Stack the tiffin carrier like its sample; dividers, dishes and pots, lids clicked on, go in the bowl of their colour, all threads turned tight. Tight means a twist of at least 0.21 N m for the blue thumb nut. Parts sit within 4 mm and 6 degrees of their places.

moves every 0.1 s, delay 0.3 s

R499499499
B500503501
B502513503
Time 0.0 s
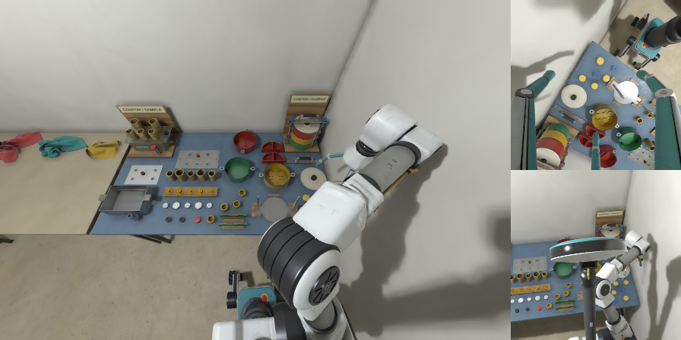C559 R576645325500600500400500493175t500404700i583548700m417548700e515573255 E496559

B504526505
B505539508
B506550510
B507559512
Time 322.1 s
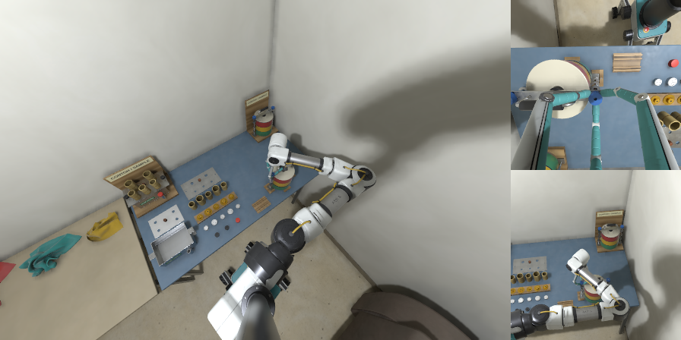C559 R525726379499600500400499497021t500482699i515507698m486508699e604656332 E454559

R500501498500524500500
R500501498500524500500i488492495m513488494
R499501498500524500500
R499501498500524500500
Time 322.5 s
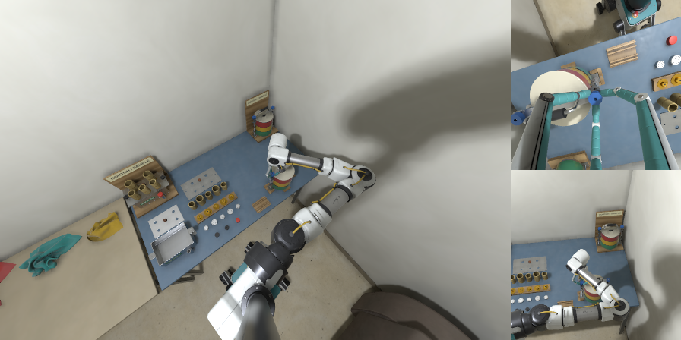C559 R525727379499600501403499524021t500482699i515507698m486508699e604657332 E454559

R499500498500524500500
R499500498499524500500
R499500498499524500500i488492496m512487494
R499501498500524500500e502503499
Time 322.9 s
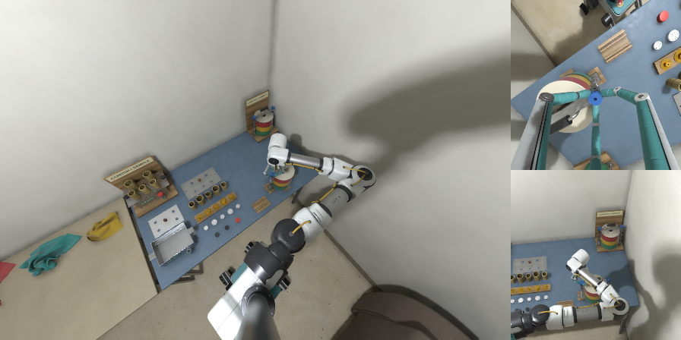C559 R524727380500600501414499550021t500482699i515507698m486508699e604656333 E454559

R499501498500524500500
R499500498500522500500
R500500498500516500500
hold
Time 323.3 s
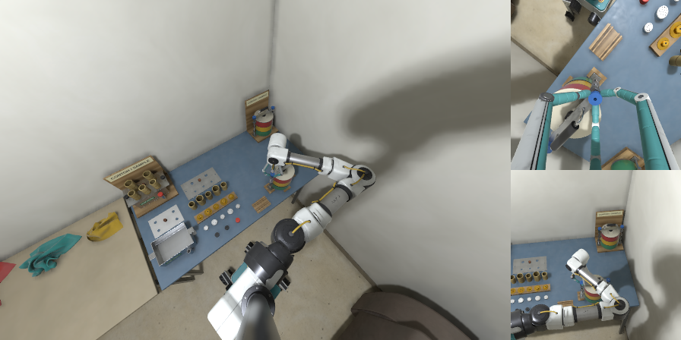C559 R524727380500600501431499572021t500482699i515508698m485508698e604657333 E454559

hold
hold
hold
Rt500507498i494496498m507494497
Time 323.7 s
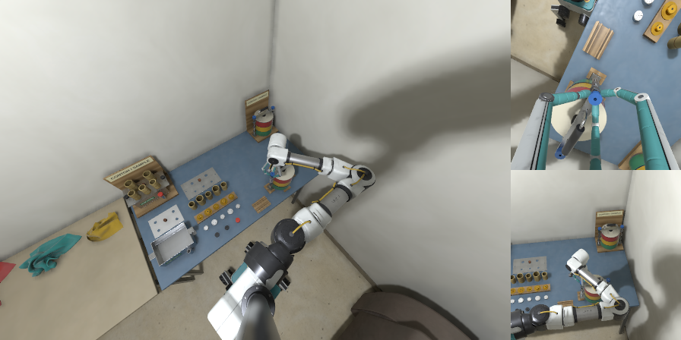C559 R525726379500600501442499581021t500482699i515508698m485508699e604657333 E454559

Rt500501500i500500501m500500501
R499499498t500499500i501500500m499500500
Rt500498500i501501500m499500500
R499499498i502501499m498500499
R500498498t500498500i503501500m498501500
R500494498t500495500i505503500m494503500
R501489499i504503501m495503501
R501486499t500496501i503503501
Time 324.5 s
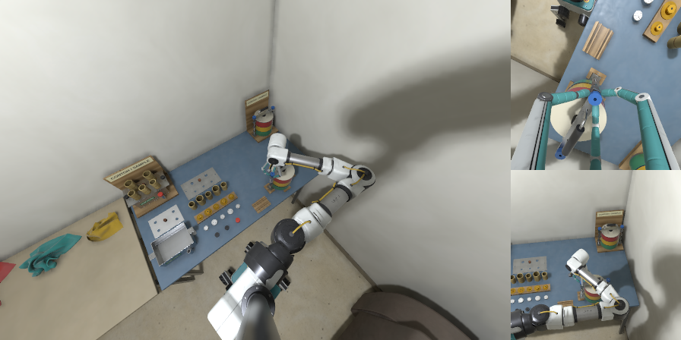C559 R524727379500600501442500581027t500480699i517509698m482509699e604657333 E454559

R501486499499500500500t500498500m499502500
R500489499t500499500i501501500m500501500
hold
hold
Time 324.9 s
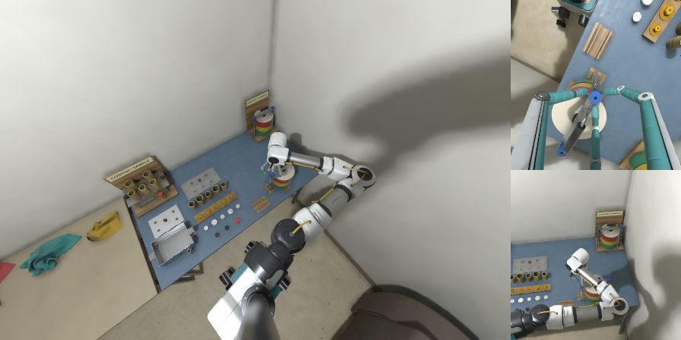C559 R525724379500600501442499581039t500474700i522513699m477512700e604656333 E454559

hold
hold
hold
hold
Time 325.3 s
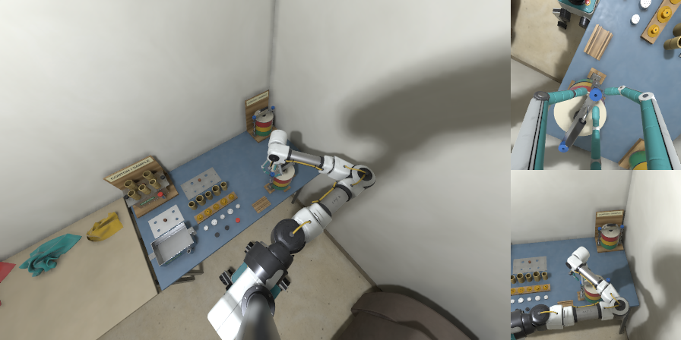C559 R525722379500600500442500581040t500474699i523513699m477513699e604656333 E454559

R500499498501478500500t500505500i496497500m505497500
R500499498501456500500t500511500i491494500m510495500e502502498
R500499498500438500500t500512500i490494500m510494500
R500499499500433500500t500503499i496498499m504498499
R500499499500432500500t500511496i485492494m515491494e502502499
R500499499500432500500t500500501i499500500m501500500
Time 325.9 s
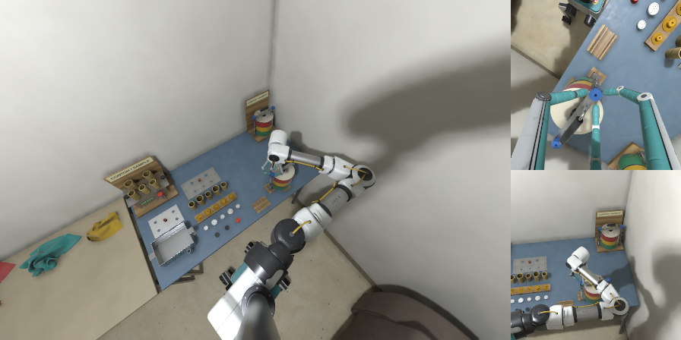C559 R525722379500600500420500560024t500482699i516509699m484509700e604657333 E454559

R500499498500433500500t500508498i490494497m510494497
R500499498500433500500t500497502i504502503m495503503
R500499498500432500500t500504499i496498499m504497499e502502499
R500498499500432500500t500497502i505503502m495503502
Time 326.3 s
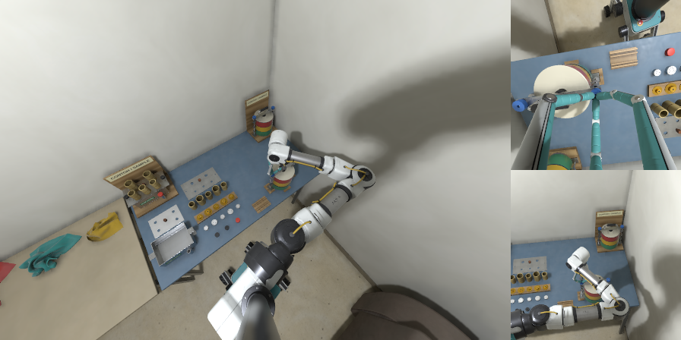C559 R525722379500600500401500485007t500488698i508505697m493504697e604657333 E454559

R500498499501432500500t500498501
R500499499500432500500
R500499498500432500500e502501499
R500499498500432500500
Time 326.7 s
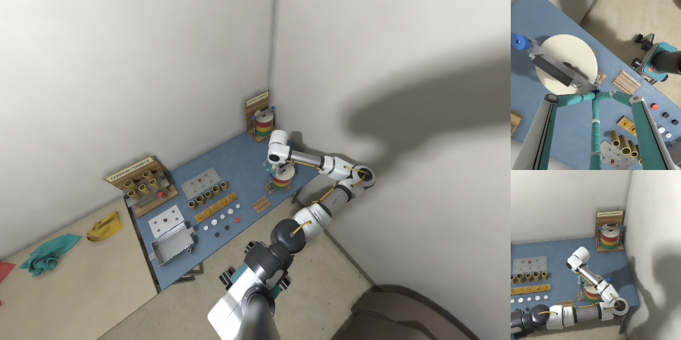C559 R525722379500600500442500419006t500490699i508505698m492504698e604657333 E454559

R499499499500432500500
R499499498500432500500e502502500
R499498498500433500500
R500499499500436501500
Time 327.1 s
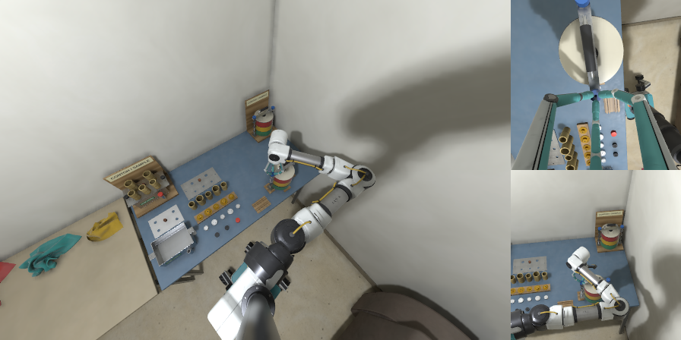C559 R525722379500600499518499402011t500488699i511506699m490506699e604657333 E454559

R500503499500455501500
R500507499500480500500
R500506498501515500500e503502498
R500504498500543500500i500500501e502503498
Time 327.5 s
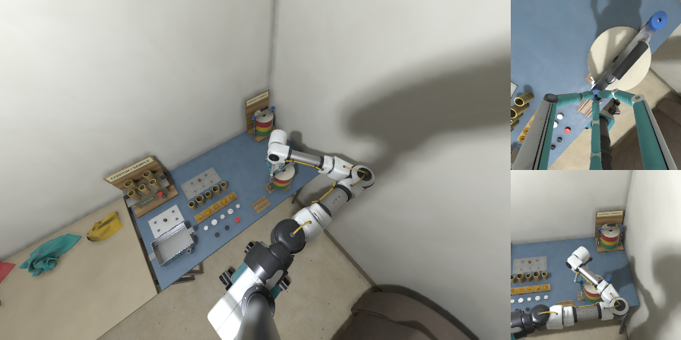C559 R525722379500600499582500443011t500488699i511506699m490506699e604657333 E454559

R501504498500562500500t500499501m499500501e502503497
R501504499499569500500e501501498
R500504499499571500500e501500498
R500504499499571500500m498500501e501499498
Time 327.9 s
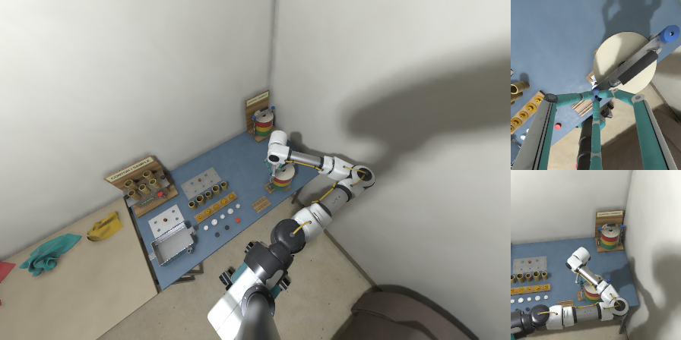C559 R525723380500600500571500429011t500488699i511506699m490506699e604657333 E454559

R500504498500572500500t500498501i499501501e502500498
R500504498500572500500e501500498
R500504498499572500500e501500499
R500504499499571500500i499502501m497501501e501500499
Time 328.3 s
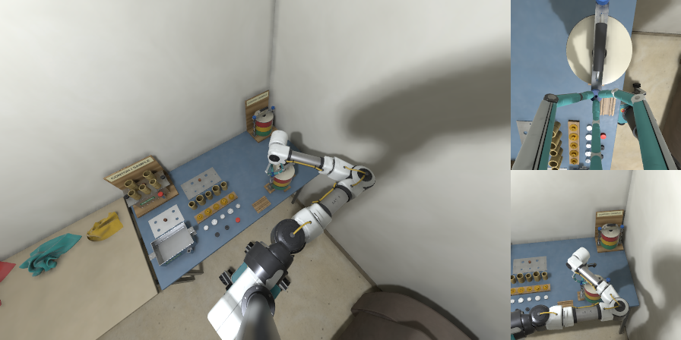C559 R525723380499600500497500400011t500488699i511506699m490506699e604657333 E454559

R499504499499571500500e500500499
R499504499500571500500e501500499
R499504499500571500500e501500499
R499504499500571500500e501500499
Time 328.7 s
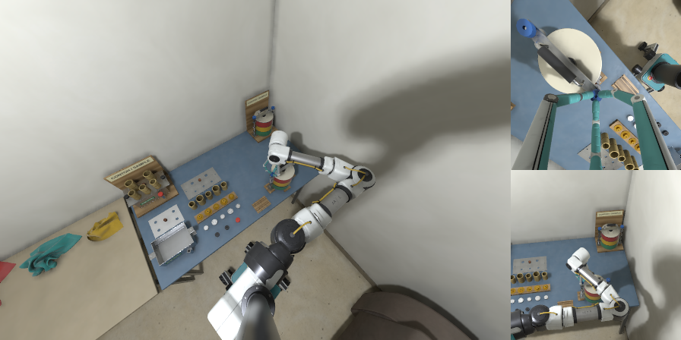C559 R525723380500600500424500435011t500488699i511506699m490506699e604657333 E454559

R499504499499572500500e501500499
R499504499500572500500i499503501e501500499
R500504500500572500500t500498500e501500498
R500504500500571500500e501500498
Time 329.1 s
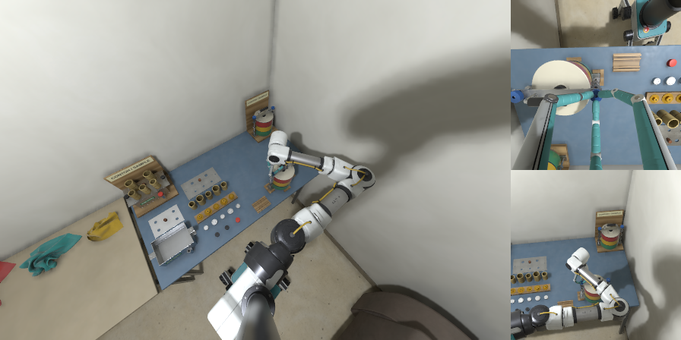C559 R525723380500600501401500512011t500488699i511505699m490506699e604657334 E454559

R500504500500571500500t500497501m497502502e501500499
R500504499500571500500t500498501e502500498
R500503499500572500500t500501500i500504502e501500498
R500503499500572500500
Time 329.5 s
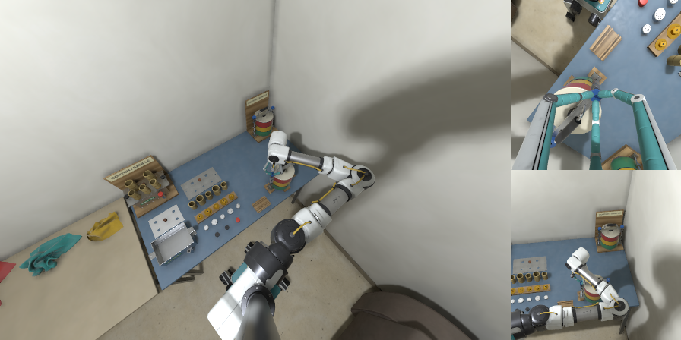C559 R525723380500600500441500581012t500487699i511505699m489505699e604657334 E454559

R501504499499572500500i500504502
R501504499499571500500t500501500
R501504499500571500500i501504501e502501499
R501504499500571500500i501504501m497502501e501502498
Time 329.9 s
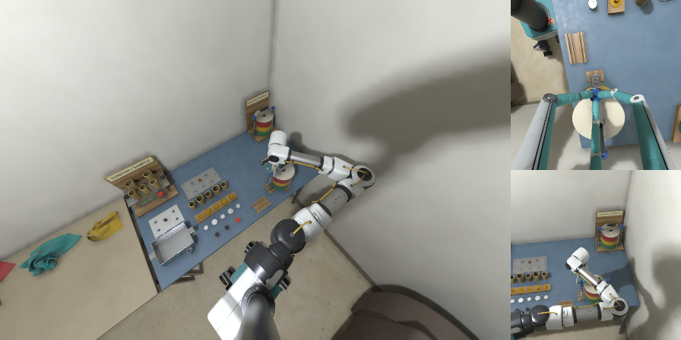C559 R525723380500600501520499598012t500487700i510505700m489506700e604657334 E454559

R501504499500572500500i501505501e500502499
R501504499499568500500i502505501e501501499
R501503499499549500500
hold
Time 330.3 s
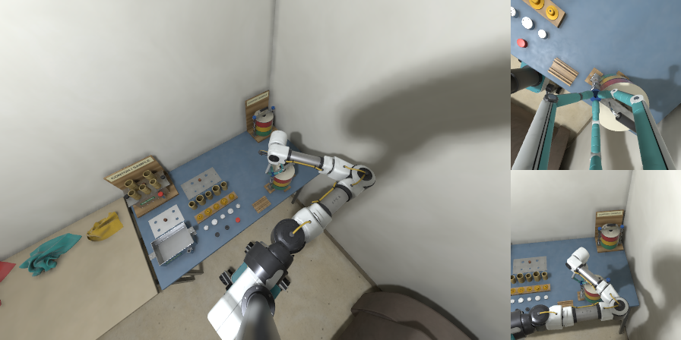C559 R525723380500600500586500552012t500487700i510506699m489506699e604657334 E454559

R500503498
R500503498500503500500
Ri503505502
hold
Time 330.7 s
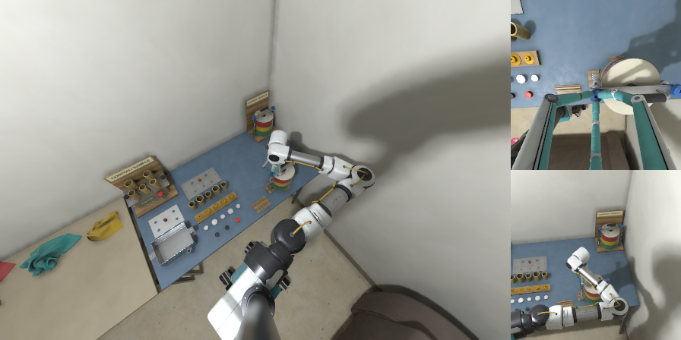C559 R525723380500600500600500502012t500488700i510506699m489506699e604657334 E454559

Rm497501502
R501499498i503504502
R501496498500497500500
R501495499500478500500
R500496499500456500500i502501501
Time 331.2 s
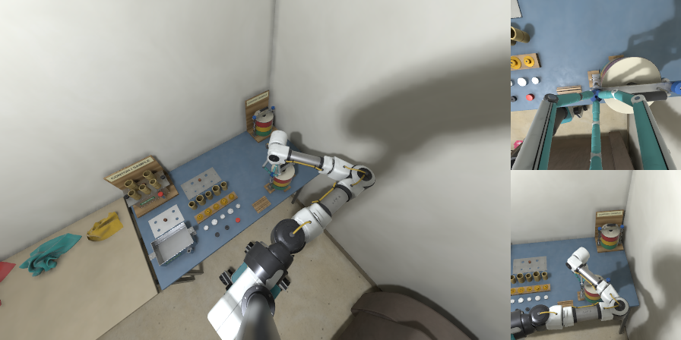C559 R525723380500600500600500501012t500488700i510506699m489507699e604657334 E454559

R500497498500439499500i499497499m501499499e500500501
R499498498500432500500m502499499
R499498498500430500500i498497499m502499499
R499499498500430500500e502502499
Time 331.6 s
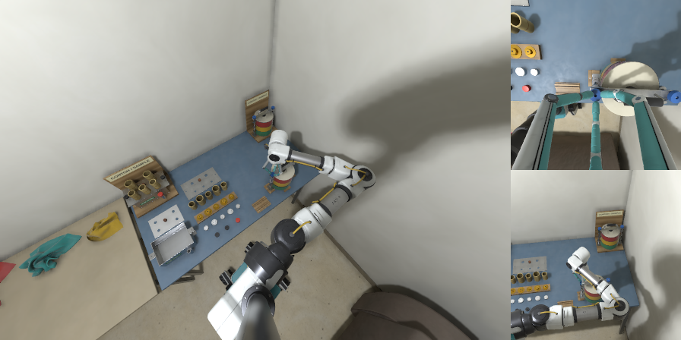C559 R525722380500600500595500531017t500488700i513510701m487508701e604656333 E454559

R500499499500430500500
R500499499500430500500
R500499499500430500500
R500499498500431500500e502501498
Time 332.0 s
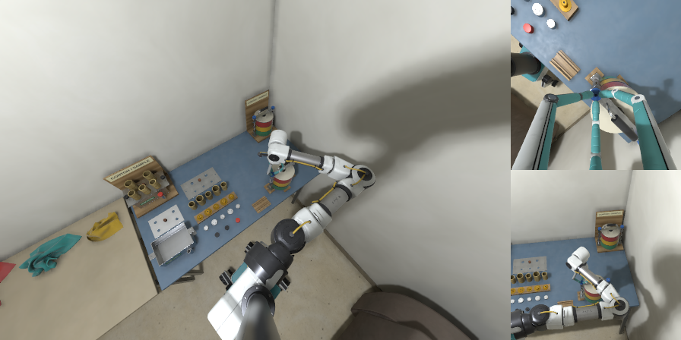C559 R525722379500600500542500591013t500488700i511506700m489507700e604657333 E454559

R500498498500431500500
R500499498500430500500
R499498499500430500500
R499499498500430500500
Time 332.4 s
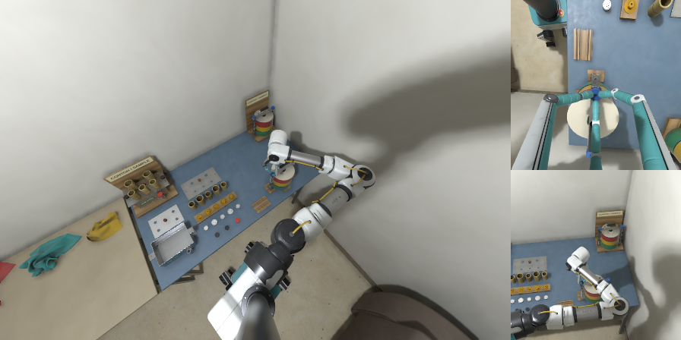C559 R525722379500600500462500592013t500488700i511506700m489507700e604656333 E454559

R500499498500430500500e502504499
R500499499500430500500
R500499499500430500500
R500499499500430500500e502502499
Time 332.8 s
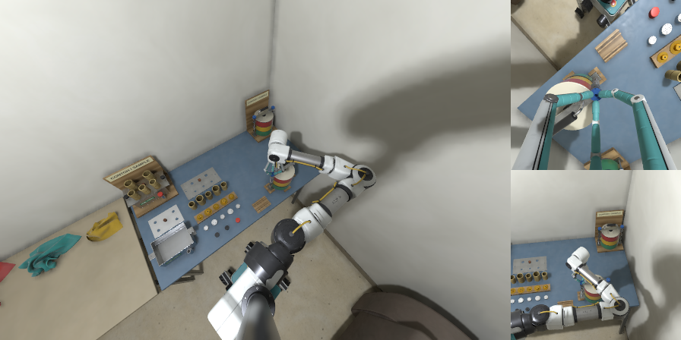C559 R525722379500600500406500535013t500488700i511506700m489507700e604656333 E454559

R499498498500430500500
R500498498500431500500
R500499498500431500500e502501499
R500499499500430500500
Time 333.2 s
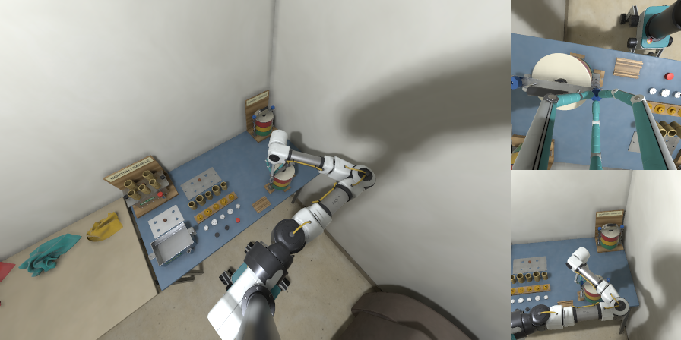C559 R525722379500600500411500454013t500488700i511506700m489507700e604657333 E454559

R500499499500430500500
R500499499500430500500e502501499
R499499498500430500500
R499498498500430501500
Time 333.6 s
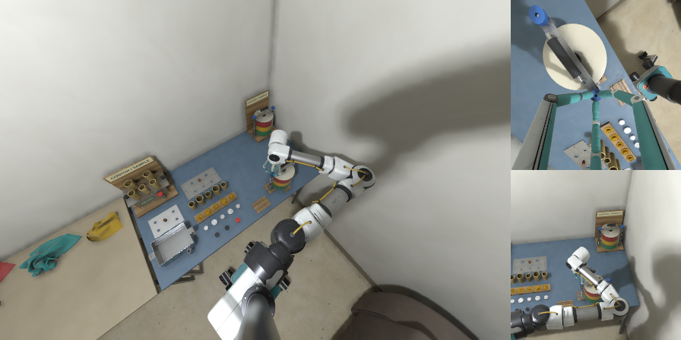C559 R525722379500600500473500404013t500488700i511506700m489507700e604657333 E454559

R500498498500430500500e502501499
R500499499500434500500
R500503499501453500500
R500507499500479500500
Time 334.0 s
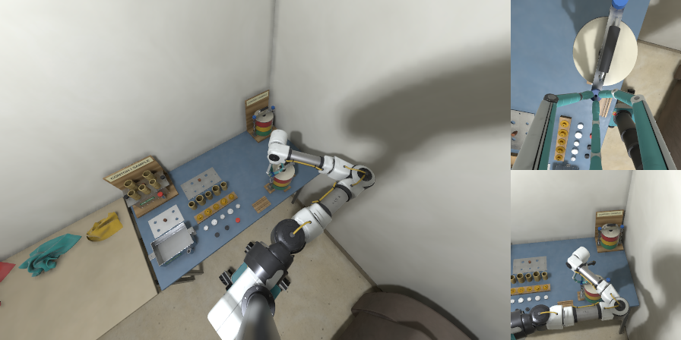C559 R525722379500600499552499415013t500488700i511506700m489507700e604657333 E454559

R500507498500515500500
R500505498500544500500
R500504499500562500500e503503498
R500504499500569500500e503503497
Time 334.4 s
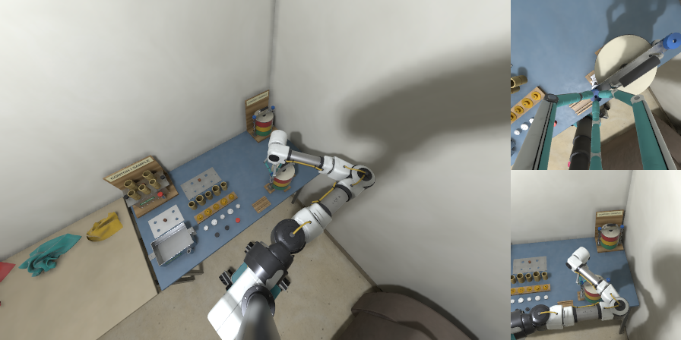C559 R525723380500600500586500450012t500488700i511506699m489506699e604657333 E454559

R500504499500571500500i499501500e503503497
R500504499500572500500i499502501e503500497
R499504499500572500500e502500498
R499504499500571500500e502501498
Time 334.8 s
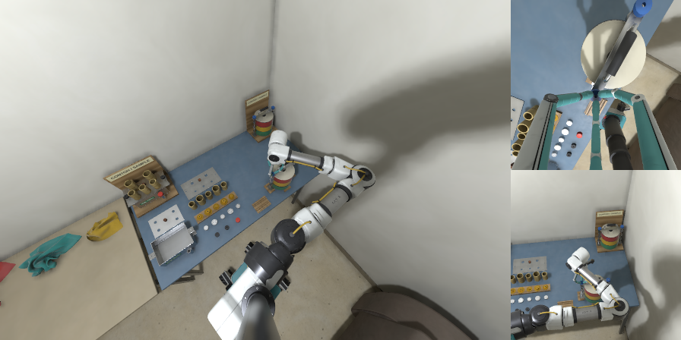C559 R525723380500600500536500407012t500487700i511505699m489507699e604657333 E454559

R499504499500571500500m500499501e501501498
R500504499500571500500i498503501m499499501e501501498
R500504499500572500500e502500498
R500504499500572500500e501500498
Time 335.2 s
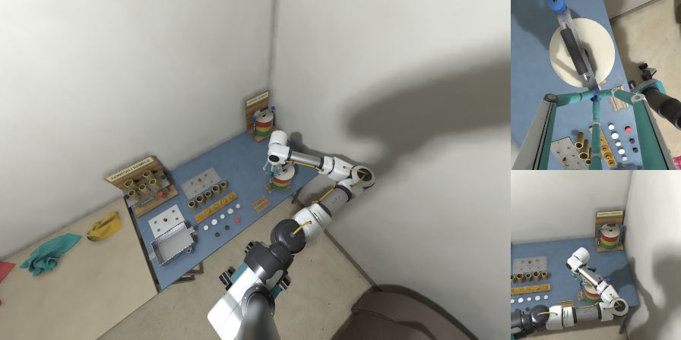C559 R525723380500600500455500411012t500487700i512505699m490507699e604658334 E454559

R500504499500572500500e501500499
R500504499500571500500i498504501m499498501e501500499
R500504500500571500500e501500499
R500504500499571500500i497504501e501500499
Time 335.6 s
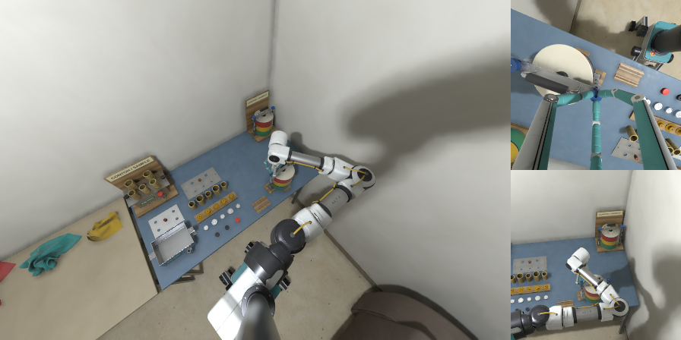C559 R525723380500600501404500473012t500487700i512505699m490507699e604658333 E454559

R500504499499572500500e500500499
R500504499499572500500m498499501e500500499
R500504499500572500500e501500499
R500504499500571500500t500501499e500500499
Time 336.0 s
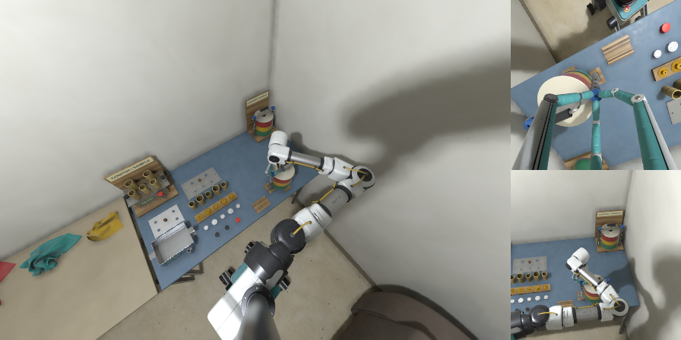C559 R525723380500600501415499552012t500487700i510506699m490506699e604658334 E454559

R500503499500571500500i500503501e500500499
R500503499499571500500i500503502m498499502
R500503499499572500500i501503502
R500504499499572500500t500502500m498500502
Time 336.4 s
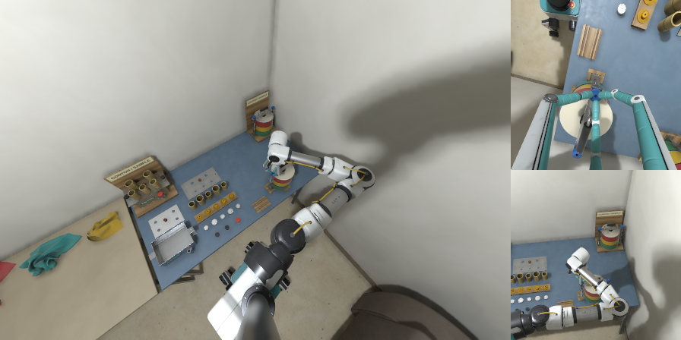C559 R525723380500600501481499598011t500487700i509506699m490506699e604657334 E454559

R500504498499572500500i502503501e502501500
R500504498499571500500t500500501e501502499
R500504498500571500500t500499500i503503501m497500501e501503498
R500504499500568500500e501501498
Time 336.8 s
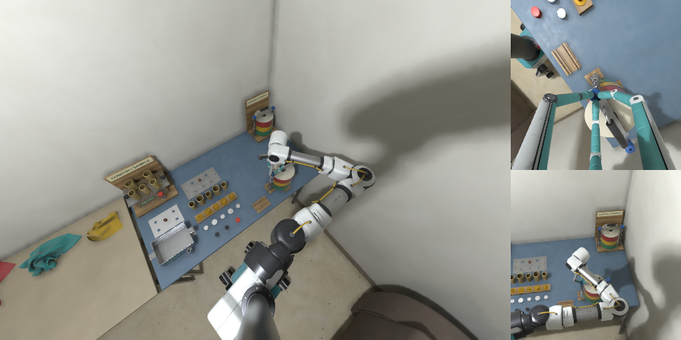C559 R525723380500600500559500580010t500488699i509506700m490506700e604657334 E454559

R500504499500549500500
Ri503503501
Ri504503501
hold
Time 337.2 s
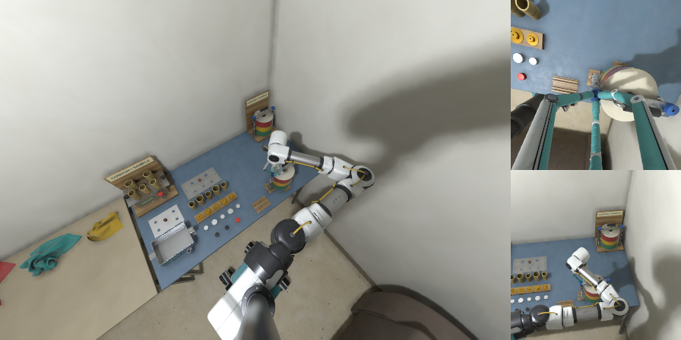C559 R525723380500600500599500513011t500488699i509506699m490506699e604657334 E454559

hold
R499499499i504502502
R499496499500497500500m496500502
R499495499500478500500
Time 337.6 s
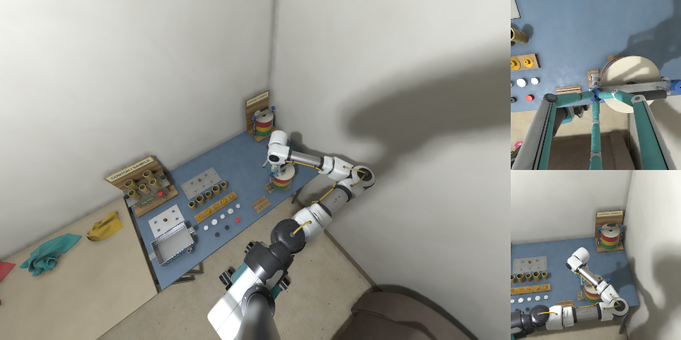C559 R525723380500600500600500500011t500488699i510507699m490506699e604657334 E454559

R500496498500456500500i500499500m497500501
R500497498500439500500i498498499m501500499e502500499
R500498498500432500500m503500499
R499498499500430500500
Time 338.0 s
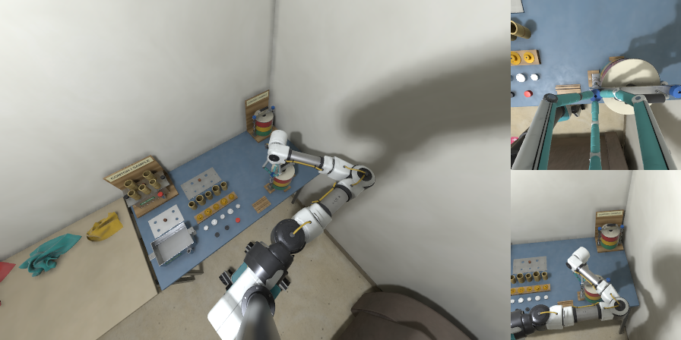C559 R525722379500600500598500521016t500488699i513509701m486506701e604657333 E454559

R500499498500430500500i499499499e502501499
R500499498500430500500
R500499498500430500500
R500499499500430500500e502502499
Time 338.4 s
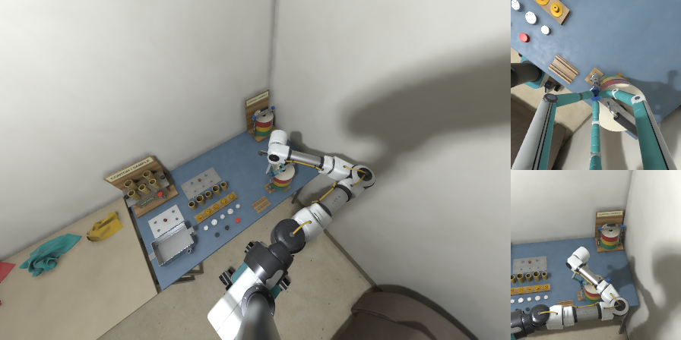C559 R525722379500600500552500585013t500488699i511507700m489506700e604657333 E454559

R499499499500430500500
R499499499500430500500
R500499498500430500500e502501499
R500499498500430500500
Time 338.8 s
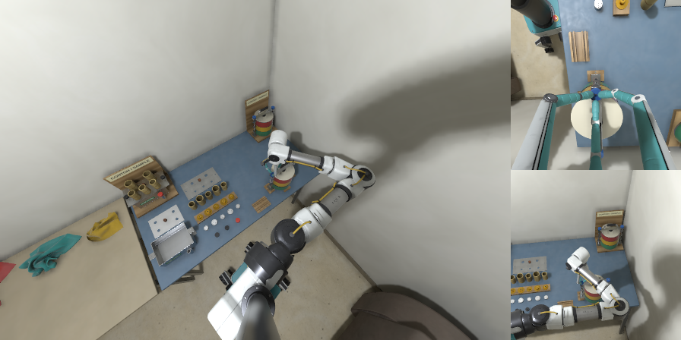C559 R525722379500600500473500596012t500488699i511506699m489506700e604657333 E454559

R500498498500430500500
R500498499500430500500e502501499
R500499499500430500500
R500499499500430500500
